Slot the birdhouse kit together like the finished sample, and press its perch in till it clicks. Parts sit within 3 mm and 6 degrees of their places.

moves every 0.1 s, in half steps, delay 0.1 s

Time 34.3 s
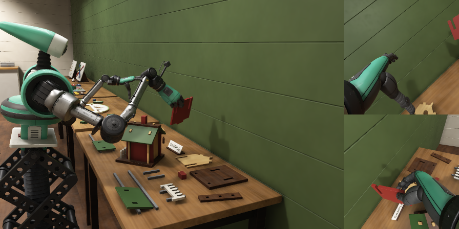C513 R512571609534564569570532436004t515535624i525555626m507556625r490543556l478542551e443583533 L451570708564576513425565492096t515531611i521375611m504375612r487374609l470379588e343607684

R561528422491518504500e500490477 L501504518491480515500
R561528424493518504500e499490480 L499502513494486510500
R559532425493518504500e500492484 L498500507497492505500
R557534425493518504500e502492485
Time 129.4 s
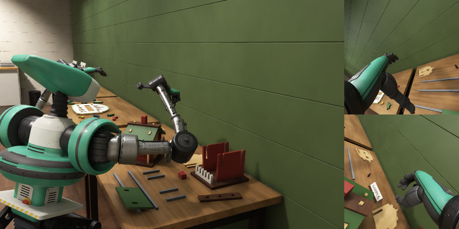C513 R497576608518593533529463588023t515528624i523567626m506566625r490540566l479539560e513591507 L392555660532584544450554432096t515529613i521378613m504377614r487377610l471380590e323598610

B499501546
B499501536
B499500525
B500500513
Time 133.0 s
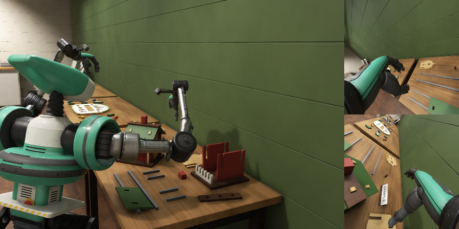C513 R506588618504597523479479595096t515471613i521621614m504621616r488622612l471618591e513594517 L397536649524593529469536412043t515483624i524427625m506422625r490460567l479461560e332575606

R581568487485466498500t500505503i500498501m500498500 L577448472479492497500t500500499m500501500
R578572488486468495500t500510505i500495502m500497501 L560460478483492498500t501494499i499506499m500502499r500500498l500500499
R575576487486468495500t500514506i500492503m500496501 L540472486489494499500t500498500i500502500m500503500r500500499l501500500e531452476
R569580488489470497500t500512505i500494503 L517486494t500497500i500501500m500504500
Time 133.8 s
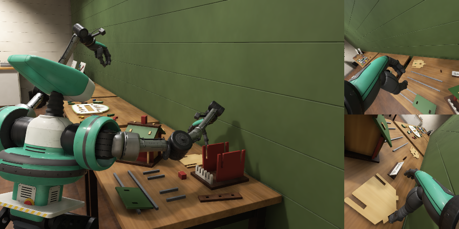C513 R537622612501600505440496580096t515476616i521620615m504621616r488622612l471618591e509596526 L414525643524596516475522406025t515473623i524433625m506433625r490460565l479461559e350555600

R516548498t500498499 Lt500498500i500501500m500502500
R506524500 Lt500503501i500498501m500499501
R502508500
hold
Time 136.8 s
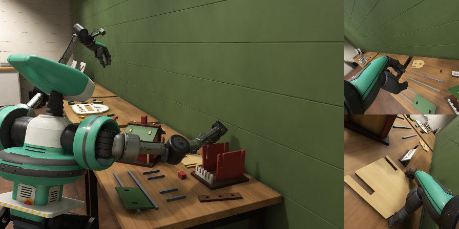C513 R541645611502600503437499578096t515472614i521620615m504621617r488620613l471617592e507602529 L414525642524596516475522406028t515475624i524432625m506432625r490460566l478461559e350555600

Rt500505503m500494504r500495503l500497503
Rm500492504r500494504l500496503
Rt500505502m500492504r500494503l500496504
Rt500505502m500491504r500495503l500495504
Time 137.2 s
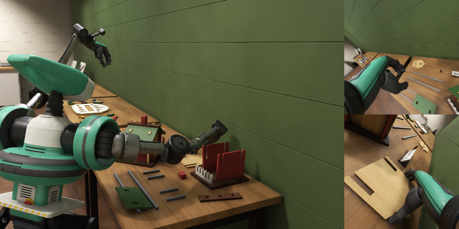C513 R541644612501600504437498578096t515474616i521620615m504619620r488613618l471613596e507602529 L414525642524596516475522406028t515475624i524432625m506432625r490460566l478461559e350555600

R501508498498500500500t500505503m500491504r500494503l500495504
Rt500502501m500490504r500495502l501495503
R501508498t500500499r500495501l501495503
Rm500489504r500495500l500495503
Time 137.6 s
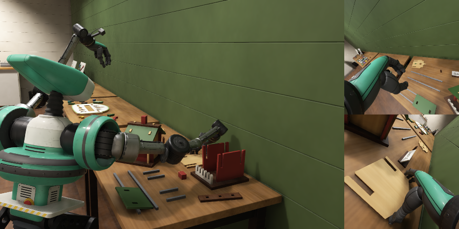C513 R541644612501600504437497578096t515476617i521620615m504617622r488607621l472607601e507601529 L414525642524596516475522406028t515475624i524432625m506432625r490460566l478461559e350555600

Rr500495500l500497502
Rm500490503r500495500
Rm500489503r500494500
Rr500495500
Rr500495500
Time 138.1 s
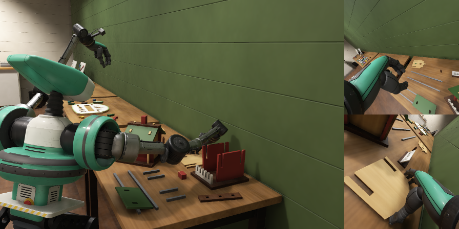C513 R540644612500600505437496578096t515475615i521620615m504615623r488599621l472603603e507602529 L414525642524596516475522406028t515475624i524432625m506432625r490460566l478461559e350555600

Rr500494500
Rr500494500
Rr500494500
Rt500502501i500499500m500494501r500518499l500504497
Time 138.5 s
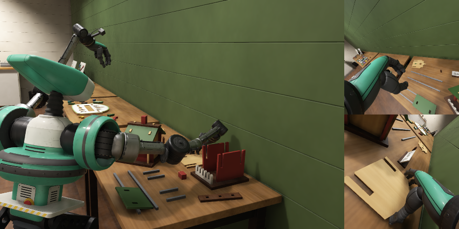C513 R540643612500600505437496578096t515475615i521620615m504615623r488592621l472603603e507602529 L414525642524596516475522406028t515475624i524432625m506432625r490460566l478461559e350555600

Rt500509504i500496502m500492501l500504498
Rt500515506i500493503m500489502
Rt501516506i500493504
Ri500493503
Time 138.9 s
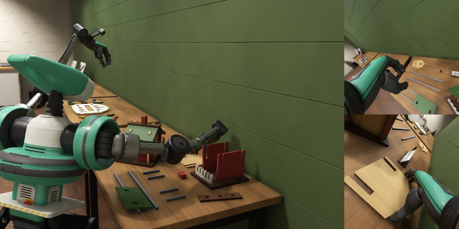C513 R541643611501600504437497578096t515479618i521618616m504614622r488609621l472607601e507601529 L414525642524596516475522406028t515475624i524432625m506432625r490460566l478461559e350555600

Rt500512504i500492504m501488503r500499500
Rt499513504i500489505m501485504r500498501l500497502
Rt499514504r500497501
hold
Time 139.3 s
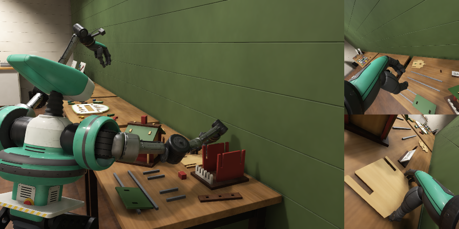C513 R541643611501600504437498578096t516480619i521617617m504614623r488609621l472606601e507601529 L414525642524596516475522406028t515475624i524432625m506432625r490460566l478461559e350555600

hold
R502512500
R502510500
hold
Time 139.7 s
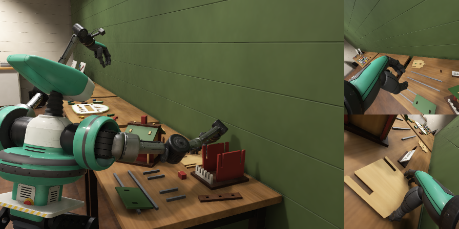C513 R541643611501600504437497578096t516480619i521617618m504613623r488607621l472604603e507601529 L414525642524596516475522406028t515475624i524432625m506432625r490460566l478461559e350555600

R500508500t497514504i500491504
R500506500
hold
R500504500
R500502498
hold
R500500500
R500498500500500498500
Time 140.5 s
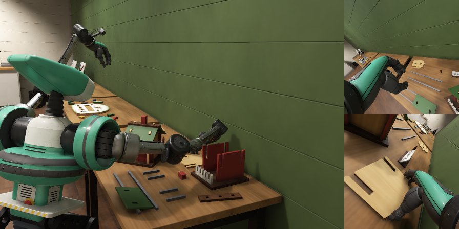C513 R541643611501600504437498578096t515480619i521617618m504613624r488607621l472604603e507601529 L414525642524596516475522406028t515475624i524432625m506432625r490460566l478461559e350555600

R500496498501500496500
R500492498502500493500
R500490498504500491500
R501486498505500488500t498513503i500491503
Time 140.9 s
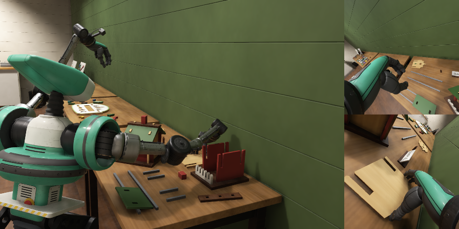C513 R541642611503600504437499578096t515481620i521617618m504613624r488607621l472604603e508602527 L414525643524596516475522406028t515475624i524432625m506432625r490460566l478461559e350555600

R500482498506500484500
R501474498510502477500
R501470496511504472500t497512503m500484503
R500466492513504472500
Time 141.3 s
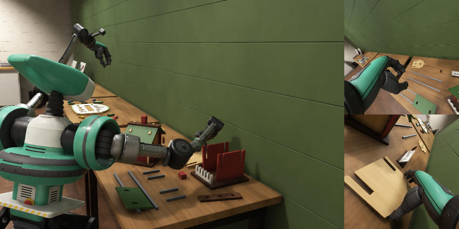C513 R541638611515598510438502578096t515482620i521617617m504614624r488607621l472604603e510603519 L414525643524596516475522406028t515475624i524432625m506432625r490460566l478461559e350555600

R500468492513506470500
R502470491513506470500
R502472491511508470500
R502474491511510470500
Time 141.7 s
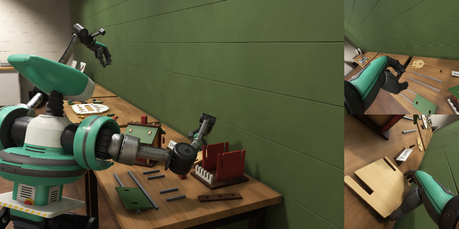C513 R542631610537591518442507581096t515481620i521616617m504614624r488607621l472604603e513603507 L414525642524596516475522406028t515475624i524432625m506432625r490460566l478461559e350555600

R500474492511510470500t497511503i500491504
R499476490511510470500
R498478490508512469500
R498478490508512469500
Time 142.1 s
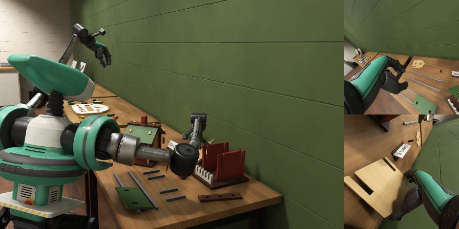C513 R543625608557579522451512586096t515481620i521616618m504614624r488607621l472604603e515600498 L414525642524596516475522406028t515475624i524432625m506432625r490460566l478461559e350555600

R498480490507514469500
R498484492506516467500
R497484495506516467500
R497486495504518468500
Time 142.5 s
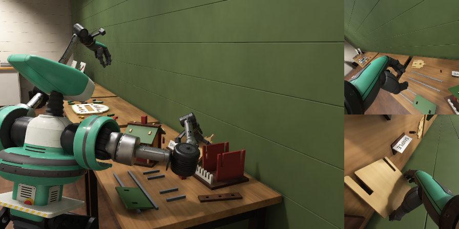C513 R544621606576562519463517592096t515481620i521616618m504613624r488607621l472604603e515598493 L414525642524596516475522406028t515475624i524432625m506432625r490460566l478461559e350555600

R497484495503518470500
R495470497501512481500
R496448501
R490422502
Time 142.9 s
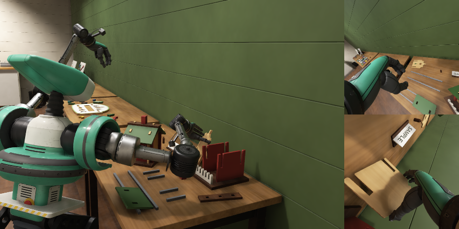C513 R543616605588546512477519595096t515481620i521614619m504614624r488607621l472604603e515599495 L414525643524596516475522406028t515475624i524432625m506432625r490460566l478461559e350555600

R481406505i500500499m501482503e503486528
R468400510500498500500
R458402513500496498500
R446408516501494496500
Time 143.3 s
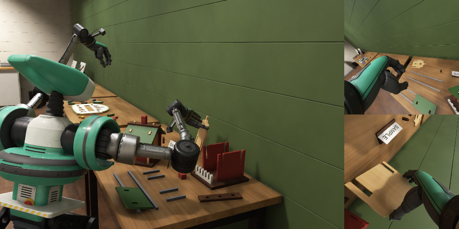C513 R539597606589545512478520595096t515482620i521611619m504614624r488607621l472604603e515597501 L414525642524596516475522406028t515475624i524432625m506432625r490460566l478461559e350555600

R437414518500490492500
R429422522501486487500
R424428524501484487500
R418436525500482485500
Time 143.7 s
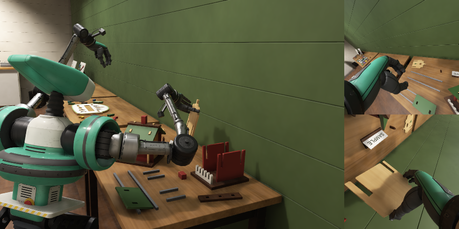C513 R526578611590540518472521594096t515482620i521611619m504615624r488607621l472604603e513595513 L414525642524596516475522406028t515475624i524432625m506432625r490460566l478461559e350555600

R416440526502478483500t498509502i500499501
R411448525501476481500
R409452525501474479500
R408456528501474479500
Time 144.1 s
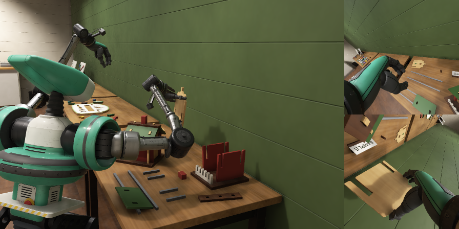C513 R508565617590528533460524588096t515482620i521611619m504615624r488607621l472604603e510592525 L414525643524596516475522406028t515475624i524432625m506432625r490460566l478461559e350555600

R406460528501472479500
R406466528500472477500e482480536
R408470528500470477500
R408472528502470477500
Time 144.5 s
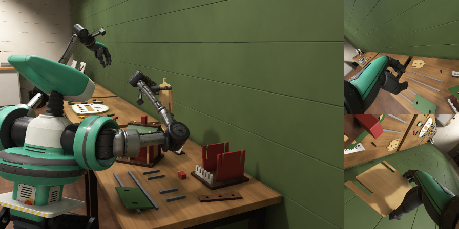C513 R488556624585514551448532579096t516482620i521611620m504615624r488607621l472604603e506588534 L414525643524596516475522406028t515475624i524432625m506432625r490460566l478461559e350555600

R408476528502470477500
R410478527500470477500
R414482526500470477500
R414484526502470477500
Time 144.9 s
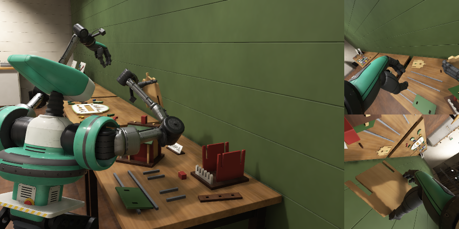C513 R467550630573500568438541567096t516482620i521611620m504615624r488607621l472604603e501585542 L414525643524596516475522406028t515475624i524432625m506432625r490460566l478461559e350555600

R414488528502470477500
R416490528500470477500
R416494526500470477500
R418498525500470477500
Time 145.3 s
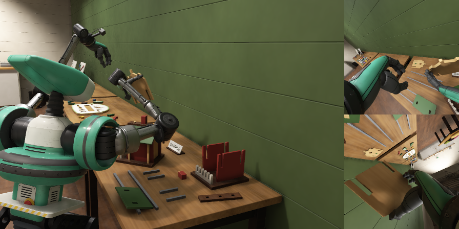C513 R448547637555488583433552552096t516482620i521611620m504615624r488607621l472604603e495583548 L414525643524596516475522406028t515475624i524432625m506432625r490460566l478461559e350555600

R418502527501470479500
R422508526503472479500
R428514525503474479500
R447520518500480484500
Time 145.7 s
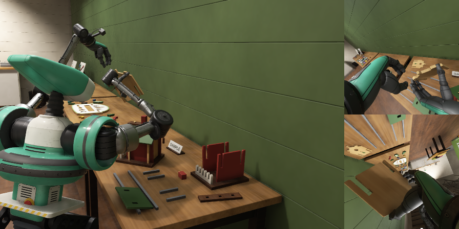C513 R429547643533480592432563538096t516482620i521611620m504615624r488607621l472604603e489582554 L414525642524596516475522406028t515475624i524432625m506432625r490460566l478461559e350555600

R468524510499486490500
R486516503
hold
R500498498
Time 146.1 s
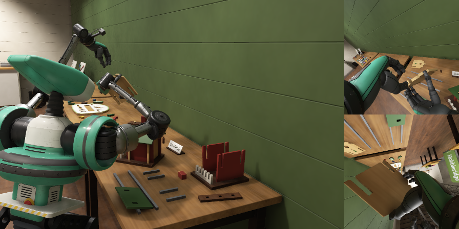C513 R421552646521477595434569531096t516483620i521612620m504615624r488607621l472604603e487583555 L414525643524596516475522406028t515475624i524432625m506432625r490460566l478461559e350555600

Rt496509501i499499500
hold
hold
hold
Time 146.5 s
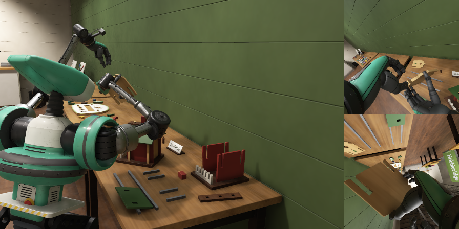C513 R421552646521477595434568531096t516483620i521612619m504615624r488607621l472604603e487583555 L414525642524596516475522406028t515475624i524432625m506432625r490460566l478461559e350555600

hold
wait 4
R501498498 L501512498505496497500
L504526499511492495500
L506540500513490495500
